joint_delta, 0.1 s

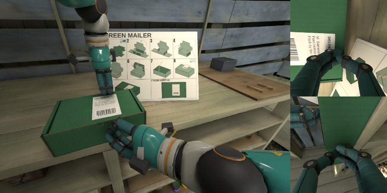R joints 20 40 -56 119 -33 -35 -113, 416 -27 831, 79 55 -26, -21 -15 -96, 0, tips 0 -6 145, 12 3 146, -12 3 146. L joints 109 12 -118 49 -56 59 49, 578 -31 872, 12 0 -99, 99 -1 12, 0, tips 0 2 143, 12 -1 145, -12 -2 145. Torso joints 479. Base. Head -20 30. Camera 192 -31 1058, 81 -30 -50, -34 -94 0

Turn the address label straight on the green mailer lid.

R506499501493503503501500t500502500i500499499m500498499 L492493500483500502492500t500492495i500507497m500505498
